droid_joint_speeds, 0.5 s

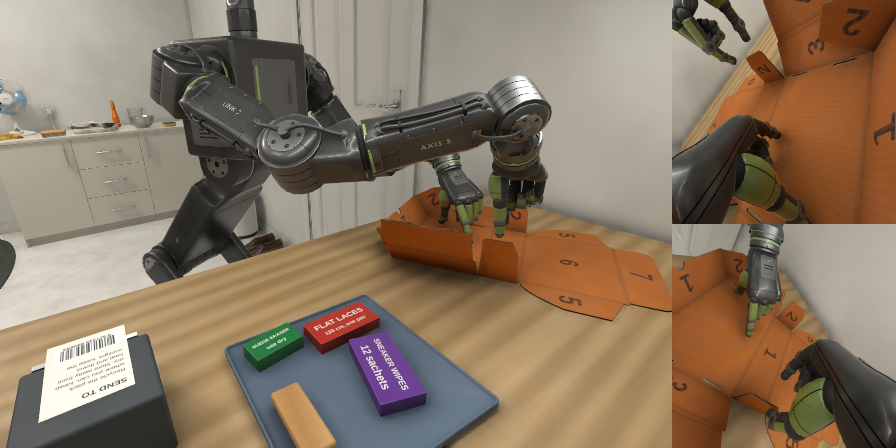R joints 68 17 -45 53 81 -83 -62, 607 -96 109, 5 1 -100, 9 100 1, 25, tips 15 19 124, 15 75 125, 6 43 74, -10 40 66, -22 40 60. L joints 30 18 -30 99 39 -76 -17, 509 79 10, 9 2 -100, -64 77 -4, 78, tips 15 18 118, 15 -105 124, 6 -44 74, -10 -40 66, -22 -39 60. Torso joints 373. Base. Camera 610 -737 349, -42 83 -38, 90 44 -3

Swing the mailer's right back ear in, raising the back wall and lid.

[-0.06, -0.07, -0.01, -0.20, -0.04, 0.10, -0.17, 0.73, 0.000, 0.000, 0.000, 0.000, 0.000, 0.000, 0.000, 0.000, 0.000, 0.000, 0.000, 0.000, 0.000, 0.000, 0.000, 0.00, 0.00, 0.00, 0.00, 0.00, 0.00, 0.00, 0.35, 0.000, 0.000, 0.000, 0.000, 0.000, 0.000, 0.000, 0.000, 0.000, 0.000, 0.000, 0.000, 0.000, 0.000, 0.000, 0.000, 0.000, 0.000, 0.000]
